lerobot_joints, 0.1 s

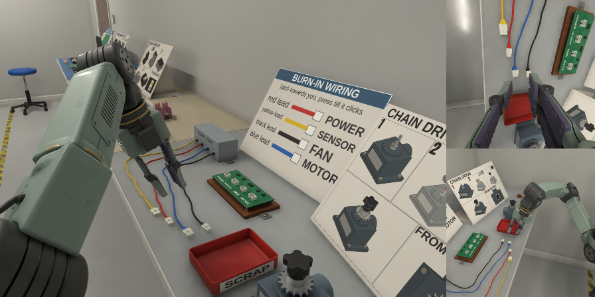R joints 44 118 -58 108 -72 101 -32, 649 141 977, 36 3 -93, 90 27 35, 27. Torso joints 475. Camera 578 -444 1296, 28 88 -39, 95 -30 0
{"j1.pos": 43.5, "j2.pos": 117.9, "j3.pos": -57.9, "j4.pos": 108.4, "j5.pos": -72.1, "j6.pos": 100.9, "j7.pos": -31.8, "grip.pos": 23, "t1.pos": 475.3}

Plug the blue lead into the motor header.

{"j1.pos": 43.4, "j2.pos": 118.1, "j3.pos": -57.8, "j4.pos": 108.0, "j5.pos": -72.0, "j6.pos": 101.1, "j7.pos": -32.0, "grip.pos": 23, "t1.pos": 452.4}
